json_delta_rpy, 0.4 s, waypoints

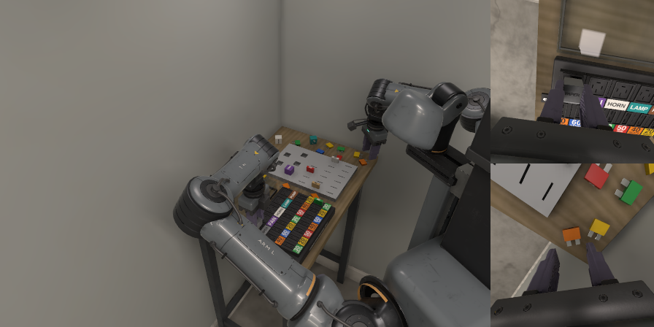R 638 -332 56, 6 -2 -100, 98 -21 7, 42. L 517 204 83, 1 -1 -100, 51 -86 2, 27. Base. Camera -190 503 948, 72 -28 -64, -42 -91 -7

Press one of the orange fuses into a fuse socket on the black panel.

{"right": {"position": {"x": -0.1, "y": 1.4, "z": 0.1}, "rotation": {"roll": 0.5, "pitch": 0.2, "yaw": 0.0}}, "left": {"position": {"x": -0.6, "y": -0.6, "z": -10.0}, "rotation": {"roll": -0.1, "pitch": 0.1, "yaw": 0.0}, "grip": 0.00}, "base": {"forward": 0.1, "left": -0.1, "turn_left": 0.0}}
